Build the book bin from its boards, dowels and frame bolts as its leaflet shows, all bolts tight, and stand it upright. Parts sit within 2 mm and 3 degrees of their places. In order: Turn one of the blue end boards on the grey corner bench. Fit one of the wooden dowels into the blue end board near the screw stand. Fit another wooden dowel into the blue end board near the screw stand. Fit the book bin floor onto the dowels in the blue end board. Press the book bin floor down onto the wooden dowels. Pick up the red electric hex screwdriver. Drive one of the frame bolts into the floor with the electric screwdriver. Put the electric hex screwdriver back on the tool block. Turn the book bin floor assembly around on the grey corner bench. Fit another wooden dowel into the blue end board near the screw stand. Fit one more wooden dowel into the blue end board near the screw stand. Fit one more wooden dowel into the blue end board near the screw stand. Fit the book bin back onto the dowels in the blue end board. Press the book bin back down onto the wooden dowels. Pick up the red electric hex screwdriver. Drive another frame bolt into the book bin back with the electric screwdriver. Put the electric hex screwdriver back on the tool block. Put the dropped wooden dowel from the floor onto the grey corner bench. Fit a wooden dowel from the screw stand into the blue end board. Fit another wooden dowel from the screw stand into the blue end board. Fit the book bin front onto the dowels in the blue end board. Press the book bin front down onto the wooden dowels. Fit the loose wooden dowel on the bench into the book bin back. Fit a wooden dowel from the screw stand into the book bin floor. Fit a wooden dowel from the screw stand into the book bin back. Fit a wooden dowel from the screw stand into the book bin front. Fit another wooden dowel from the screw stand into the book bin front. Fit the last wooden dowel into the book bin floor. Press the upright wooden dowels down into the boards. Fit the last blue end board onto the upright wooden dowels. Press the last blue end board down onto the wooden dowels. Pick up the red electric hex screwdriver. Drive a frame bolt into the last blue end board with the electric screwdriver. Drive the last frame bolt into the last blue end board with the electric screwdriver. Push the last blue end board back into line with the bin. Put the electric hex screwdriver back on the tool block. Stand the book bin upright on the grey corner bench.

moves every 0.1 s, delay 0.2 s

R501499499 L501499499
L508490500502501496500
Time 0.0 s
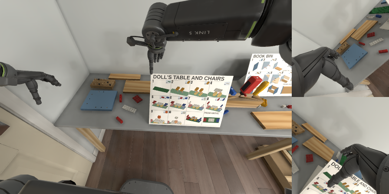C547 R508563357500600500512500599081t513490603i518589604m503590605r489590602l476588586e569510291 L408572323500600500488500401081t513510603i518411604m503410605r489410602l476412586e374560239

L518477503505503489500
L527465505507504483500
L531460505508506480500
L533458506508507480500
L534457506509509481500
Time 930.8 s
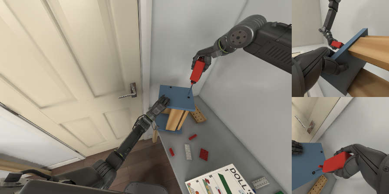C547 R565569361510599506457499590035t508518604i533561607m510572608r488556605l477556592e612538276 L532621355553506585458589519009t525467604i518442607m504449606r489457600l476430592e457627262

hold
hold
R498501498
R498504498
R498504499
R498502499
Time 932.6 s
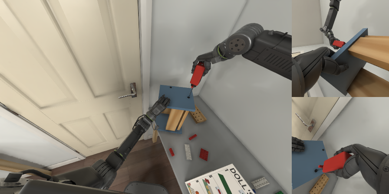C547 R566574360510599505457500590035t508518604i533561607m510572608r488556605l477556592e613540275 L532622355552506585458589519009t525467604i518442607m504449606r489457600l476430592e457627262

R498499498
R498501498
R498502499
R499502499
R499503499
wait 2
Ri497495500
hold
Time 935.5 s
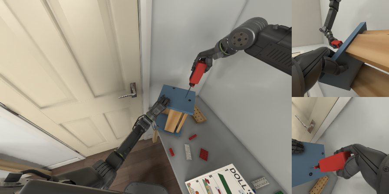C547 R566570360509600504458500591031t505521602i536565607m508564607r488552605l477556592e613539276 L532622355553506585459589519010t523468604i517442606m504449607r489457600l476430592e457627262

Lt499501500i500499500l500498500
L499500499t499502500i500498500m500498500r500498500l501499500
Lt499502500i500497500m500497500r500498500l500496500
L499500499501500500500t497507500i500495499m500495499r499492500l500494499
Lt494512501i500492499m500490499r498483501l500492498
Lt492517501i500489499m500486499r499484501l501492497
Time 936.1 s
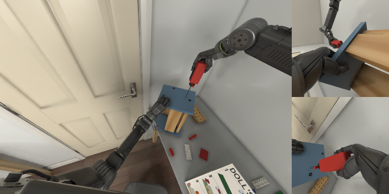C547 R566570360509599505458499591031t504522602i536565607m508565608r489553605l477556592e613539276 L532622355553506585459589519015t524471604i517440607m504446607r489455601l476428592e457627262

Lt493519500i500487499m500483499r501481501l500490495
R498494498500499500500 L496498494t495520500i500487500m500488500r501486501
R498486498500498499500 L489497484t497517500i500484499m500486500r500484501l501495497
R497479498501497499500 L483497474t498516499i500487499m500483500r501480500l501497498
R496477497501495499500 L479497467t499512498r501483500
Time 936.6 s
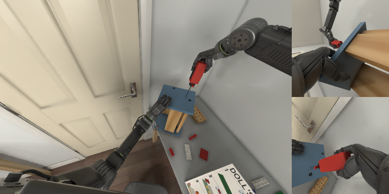C547 R566570360509599505457499590031t504522602i536565607m508565608r489553605l477556592e613539275 L532622355553506585459589520054t515493605i517424605m504428606r489432602l476415588e457627262

R496481496501493499500 L477496466m500491499r501489499
R495489495502491499500 L475495468
R495494496503489498500e500498499 L472491472500499500500
R495498496503488498500 L467486477500498499500r500499500
R495498495502488498500 L461479482500497499500
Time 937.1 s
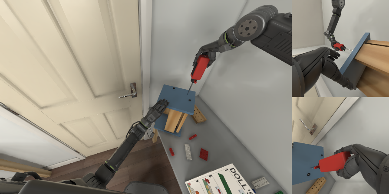C547 R565563359510599507450499587031t504522602i536565607m508565608r489553605l477556592e613537276 L524620343552506585458589519081t513510603i518411604m504411605r489411602l477415587e448630250

R494498495502488498500 L456473488501496499500
R494498495503488498500 L454468494501495500500
R494498495503488498500 L455465500501495500500
R495499495503488498500 L458462505501494499500
R495499495502488499500 L461458510501494499500
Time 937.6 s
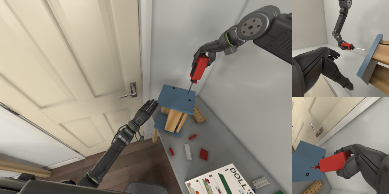C547 R563562358511598513435497576031t504522602i536565607m508565608r489553605l477556592e613537275 L507611336548507587457589517081t513511603i518411604m503410605r489410602l477415587e434629240

R495499495502488499500 L463456514501493499500
R495498495502487498500 L463455515501493500500
R495499495502489498500 L468460513501493500500
R496498496502493499500 L479474508
hold
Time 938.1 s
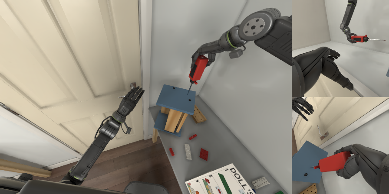C547 R561562357511598519422497562031t504522602i536565607m508565608r489553605l477556592e614539275 L490594341540506591456589513081t513511603i518411604m503410605r489410602l477415587e423626242

hold
L500498498
hold
hold
hold
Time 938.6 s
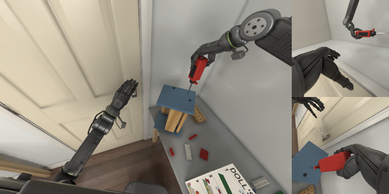C547 R561562356511597521418496557031t504522602i536565607m508565608r489553605l477556592e614540275 L484587343537506593456589512081t513511603i518411604m503410605r489410602l477415587e420624244

B500500497
B499499492
B499497485
B498496477
B498495470
B497494464
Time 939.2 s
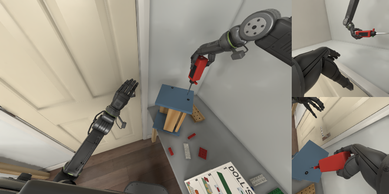C547 R561562356511597521418497558031t504522602i536566607m508565608r489553605l477556592e615540274 L485587343537506593456589512081t513511603i518411604m503410605r489410602l477415587e420624244

B496494458
B496493451
R499498498 B496492445
B495491440
B494490436
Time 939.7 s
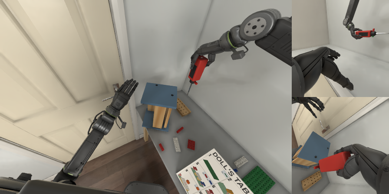C547 R561562356511597521418496558031t504522602i536566607m508565608r489553605l477556592e614540274 L485587343537506593456589512081t513511603i518411604m503410605r489410602l477415587e420624244

B494489432
L500499498 B494489428
B494488424
B493488421
B493488419
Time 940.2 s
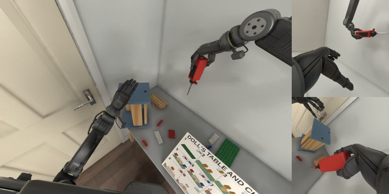C547 R561562356511597521418496558031t504522602i536566607m508565608r489553605l477556592e614540274 L484587343537506593456589512081t513511603i518411604m503410605r489410602l477415587e420624244

B493488418
B493487417
B493487416
B493487417
B492487418
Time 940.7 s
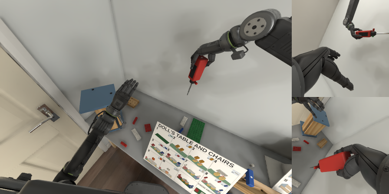C547 R561562356511597521418496558031t504522602i536566607m508565608r489553605l477556592e614540274 L485587343537506593456589512081t513511603i518411604m503410605r489410602l477415587e420624244

B493488419
B493488421
B493488424
B494489428
B494490432
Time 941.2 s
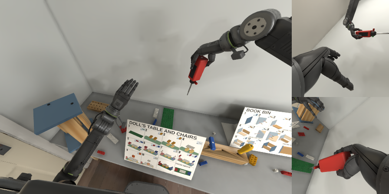C547 R561562356510597521418496558031t504522602i536566607m508565608r489553605l477556592e614540275 L484587343537506593456589512081t513511603i518411604m503410605r489410602l477415587e420624244

B494490436
B495491440
B496492445
B496493451
B497493458
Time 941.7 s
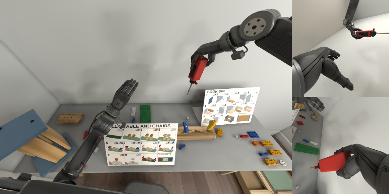C547 R561563356511597521418496558031t504522602i536566607m508565608r489553605l477556592e616540272 L484587343537506593456589512081t513511603i518411604m503410605r489410602l477415587e421624246

B497494464
B497495471
B498497477
B499498484
B500499491
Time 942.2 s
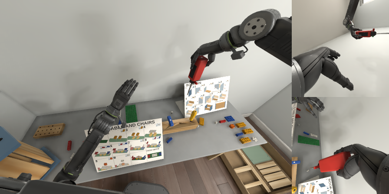C547 R561563357510597521418496558031t504522602i536566607m508565608r489553605l477556592e614540275 L484587343537506593456589512081t513511603i518411604m503410605r489410602l477415587e419624244

hold
hold
hold
hold
hold
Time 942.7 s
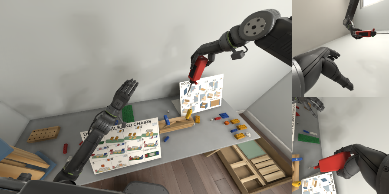C547 R561563357511597521418496558030t504522602i536566607m508565608r489553605l477556592e614540275 L485587343537506593456589512081t513511603i518411604m503410605r489410602l477415587e420624244

hold
hold
R499518498
R498538497500501500500
R499553496501501500500
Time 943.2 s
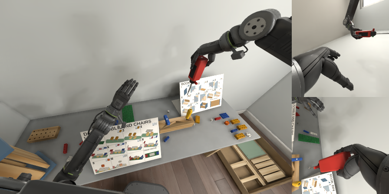C547 R561562357511597521418496558030t504522602i536566607m508565608r489553605l477556592e614540275 L484587343537506593456589512081t513511603i518411604m503410605r489410602l477415587e420624245

R499557495501501500500
R499557495501501501500e505521496
R498557495e505519495
R498555496501501501500
R498553496501501500500
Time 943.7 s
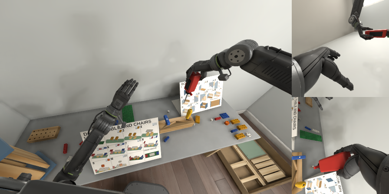C547 R561584356511597522419496559030t504522602i536566607m508565608r489553605l477556592e617548273 L484587343537506593456589512081t513511603i518411604m503410605r489410602l477415587e420624244

R498550496
R499546497500501500500
R499543497
R499539498
R499537498e496513504
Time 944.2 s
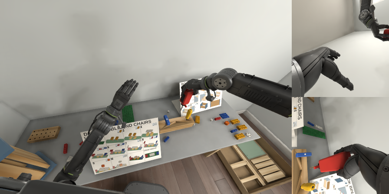C547 R560608355511597522420495560030t504522602i536566607m508565608r489553605l477556592e617557272 L484588343537506593456589512081t513511603i518411604m503410605r489410602l477415587e420624244

R499537498
R499536498
R499535498
R499523499
hold
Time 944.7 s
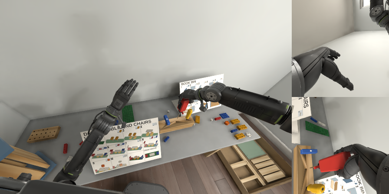C547 R560625355511597522420495560030t504522602i536566607m508565608r489553605l477556592e616564273 L485587343537506593456589512081t513511603i518411604m503410605r489410602l477415587e420624244

hold
hold
R499498498
R499499498
R500502498
R500506498
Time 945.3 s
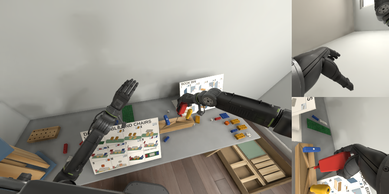C547 R560631355511597522420495560030t504522602i536566607m508565608r489553605l477556592e615567274 L485587343537506593456589512081t513511603i518411604m503410605r489410602l477415587e420624244

R500507498
R500508498
R500508498
R499508498
R499505499
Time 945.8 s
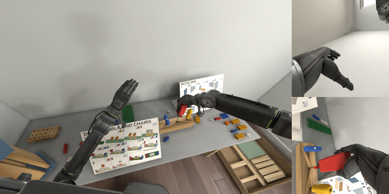C547 R560634354511597522420495560030t504522602i536566607m508565608r489553605l477556592e615568274 L485587343537506593456589512081t513511603i518411604m503410605r489410602l477415587e420624244

hold
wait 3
R499498498
R499501498
R499506498
R499512499
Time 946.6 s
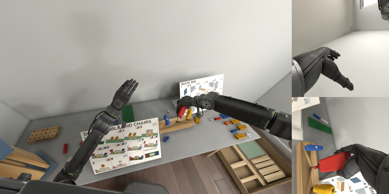C547 R561637355511597522420495560030t504522602i536566607m508565608r489553605l477556592e614569274 L485587343537506593456589512081t513511603i518411604m503410605r489410602l477415587e420624244

R499516499
R499517499
R500518498
R499517498e495506504
R499515498
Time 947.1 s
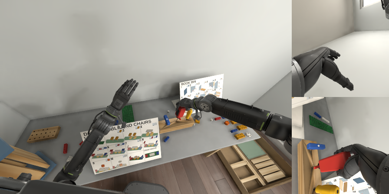C547 R560642355511597522420495560030t504522602i536566607m508565608r489553605l477556592e613572275 L485587343537506593456589512081t513511603i518411604m503410605r489410602l477415587e420624244

R499512499
R500509498
R499506499
R499503499
R499501499
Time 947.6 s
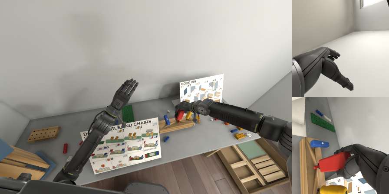C547 R560649354511597522420495560030t504522602i536566607m508565608r489553605l477556592e611574276 L485587343537506593456589512081t513511603i518411604m503410605r489410602l477415587e420624244

hold
hold
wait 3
R500498499
hold
hold
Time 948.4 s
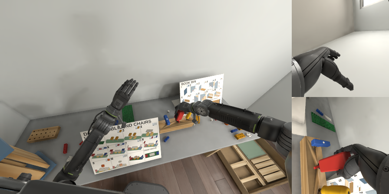C547 R561651355511597522420495560030t504522602i536566607m508565608r489553605l477556592e611575276 L485587343537506593456589512081t513511603i518411604m503410605r489410602l477415587e420624244

hold
hold
R499499498
hold
hold
R500499499
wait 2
R499500499t505518495i495492500m500492498
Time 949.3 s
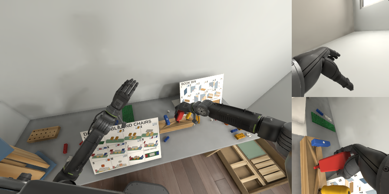C547 R561651355511597522420495560030t504522602i536566607m508565608r489553605l477556592e611575276 L485587343537506593456589512081t513511603i518411604m503410605r489410602l477415587e420624245

Rt502507498i498497500m500496499r500499500
Rt500499500i500501500m500501500r500501500l500501500
Rt500499500i500501500m500501500r500502500l500502500
Rt500498500i500502500m500502500r500503500l500503500
Ri500502499m501502499r500503500l500503500
Rt503494501i496502499m499504499r501507499l500508500
Rt505487502i487507498m497507498r501511498l500512500
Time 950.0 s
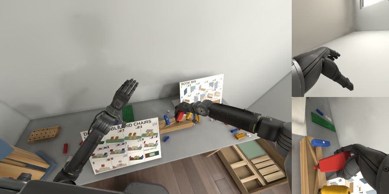C547 R561651355511597522420495560035t504519602i536568607m508566608r489555605l477557592e611575276 L485587343537506593456589512081t513511603i518411604m503410605r489410602l477415587e420624245

Rt507483502i487510499m497510499r501516498l500514500
Rt506483502i488512499m497514499r500519498l500516497
R500495499t504483500i495513500m498515500r500516499l500515495
R500488499t502488499i496510499m498512499r500516499l500513494
R500481499t501492498i497505499
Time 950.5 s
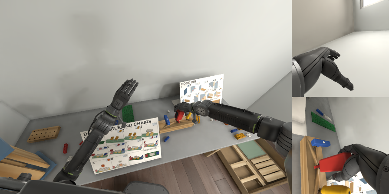C547 R561651355511597522420495560062t510503605i523578605m506578606r490572603l477575592e611575276 L485587343537506593456589512081t513511603i518411604m503410605r489410602l477415587e420624245

R499477498i497502499l499505497
R499473498r499504500
R499469498t501499500
R500463499
R501459498e508480496
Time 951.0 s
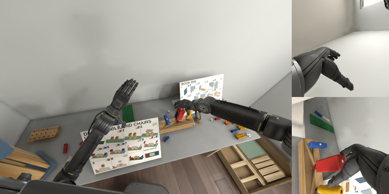C547 R561644355511597522420495560081t512490603i518586605m504590605r490588602l477586587e613572275 L485587343537506593456589512081t513511603i518411604m503410605r489410602l477415587e420624245

R504455496e510478493
R507452493e511478490
R512450490e514477484
R518448487
R521447485
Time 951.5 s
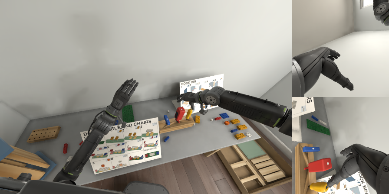C547 R562626354511597522420495560081t513489603i518586605m504590605r489590602l477585587e617564272 L485587343537506593456589512081t513511603i518411604m503410605r489410602l477415587e420624245

R523447484
R524447484
R524447484
R524447483
R524447483
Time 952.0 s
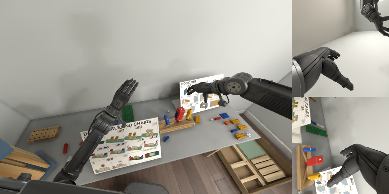C547 R571603348511597523420495560081t513489603i518586605m504590605r489590602l477585587e623555262 L485587343537506593456589512081t513511603i518411604m503410605r489410602l477415587e420624245

R524447483
R524447484
R519458487
R510474492
hold
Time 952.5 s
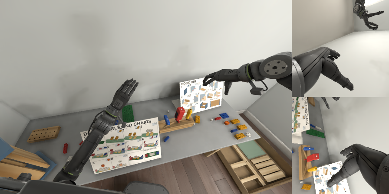C547 R582581341511597522420495560081t513489603i518586605m504590605r489590602l477585587e627550253 L485587343537506593456589512081t513511603i518411604m503410605r489410602l477415587e420624245

R500497499
hold
hold
hold
B500500501
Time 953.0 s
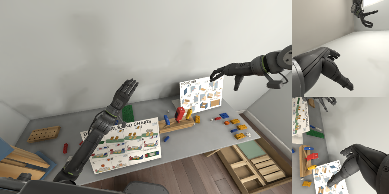C547 R585574340511597522420495560081t513489603i518586605m504590605r489590602l477585587e628549251 L485587343537506593456589512081t513511603i518411604m503410605r489410602l477415587e420624245

B500499507
B500498518
B501497531
B501495543
B501494552
B501493561
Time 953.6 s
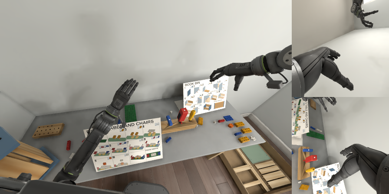C547 R585574340511597522420495560081t513489603i518586605m504590605r489590602l477585587e627549251 L484587343537506593456589512081t513511603i518411604m503410605r489410602l477415587e420624245

B501492568
B501492573
B502492575
B502491576
B501491575
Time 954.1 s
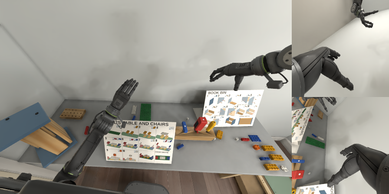C547 R585575340511597522420495560081t513489603i518586605m504590605r489590602l477585587e627549251 L484587343537506593456589512081t513511603i518411604m503410605r489410602l477415587e420624245

B501492572
B501493566
B501494559
B501495550
B501495539
